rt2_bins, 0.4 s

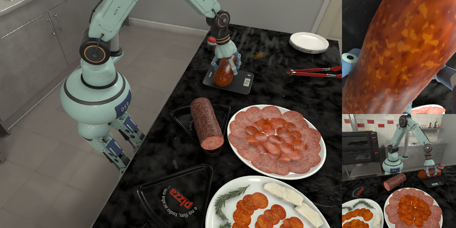R 500 247 65, 35 4 -94, 94 -2 35, 72, tips 0 -60 146, 23 27 144, -23 27 144. Camera 592 -713 733, -26 64 -72, 93 37 -1

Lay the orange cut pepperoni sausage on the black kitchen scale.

0 128 128 120 128 128 128 153 128 128 128 128 128 128 128 128 128
